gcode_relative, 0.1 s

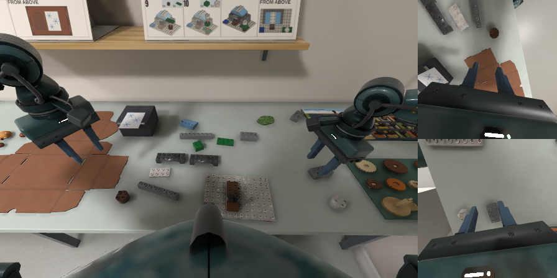R 377 -307 84, 0 6 -100, 99 17 1, 45. L 359 291 156, 0 0 -100, -79 62 0, 38. Base. Head 0 46. Camera 110 0 454, 70 0 -72, 0 -100 0

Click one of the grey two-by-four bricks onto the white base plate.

T1 G91 G1 X3.5 Y-12.7 Z-8.2 A-0.8 B0.1 C1.0 S45.3
